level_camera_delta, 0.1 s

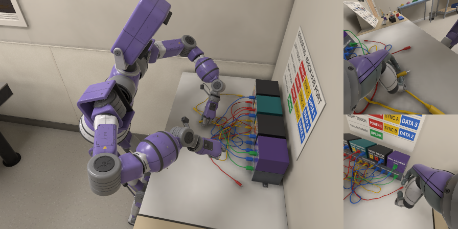R 139 848 658, 9 94 33, 99 -5 -14, 12, tips 17 28 107, 17 66 108, 7 43 74, -10 40 66. L 140 1038 1018, -32 95 4, 11 -1 99, 10, tips 17 -29 106, 18 -65 107, 7 -44 74, -10 -40 66. Base. Camera 1041, -2 69 72, 100 3 0

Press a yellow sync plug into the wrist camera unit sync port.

R500500500500500500501t500500500i500500500m500500500r500500500 L500505500500500500499t500500500i500500500m500500500r500500500 B500500500
